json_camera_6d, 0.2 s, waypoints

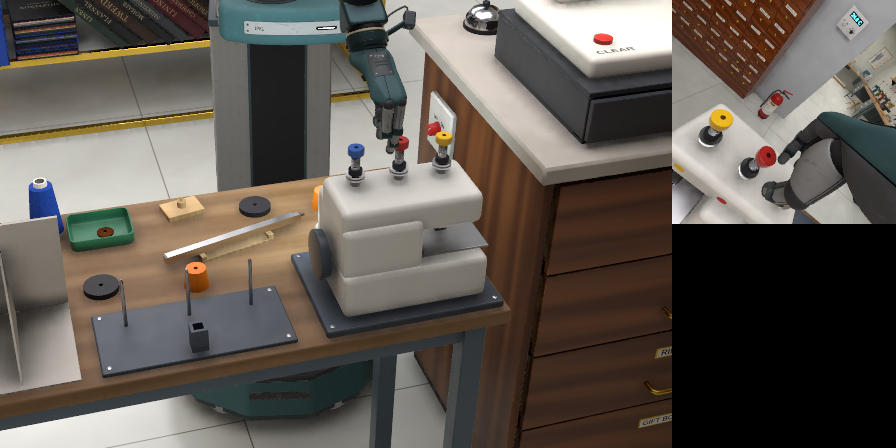R 77 -131 1665, -2 83 56, 29 54 -79, 16, tips 15 25 124, 15 68 125, 7 43 73. Camera 1090, 2 -83 -56
{"arm": {"position": [0.077, -0.131, 1.665], "rotation": [0.957, -0.149, 0.249, 0.290, 0.539, -0.791], "gripper": 0.016, "thumb": [0.015, 0.025, 0.124], "index": [0.015, 0.068, 0.125], "middle": [0.007, 0.043, 0.073]}}

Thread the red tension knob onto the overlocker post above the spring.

{"arm": {"position": [0.089, -0.120, 1.651], "rotation": [0.952, -0.158, 0.263, 0.307, 0.537, -0.786], "gripper": 0.016, "thumb": [0.015, 0.025, 0.124], "index": [0.015, 0.069, 0.125], "middle": [0.007, 0.044, 0.074]}}
